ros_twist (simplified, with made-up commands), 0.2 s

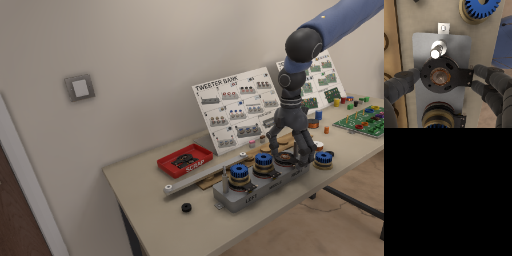R 658 -94 925, -1 1 -100, -98 18 1, 88, tips 0 -59 177, 15 52 178, -15 52 178. Base. Camera 296 594 1382, 71 -58 -40, -66 -74 -11

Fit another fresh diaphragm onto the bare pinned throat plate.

twist: {linear: {x: 0.000, y: 0.000, z: 0.000}, angular: {x: 0.00, y: 0.00, z: 0.00}}
gripper: {position: 0.094}
thumb: {thumb_x: 0.000, thumb_y: -0.014, thumb_z: 0.000}
index: {index_x: 0.000, index_y: 0.017, index_z: 0.000}
middle: {middle_x: 0.000, middle_y: 0.018, middle_z: 0.000}
cmd_vel: {linear: {x: 0.000, y: 0.000}, angular: {z: 0.00}}
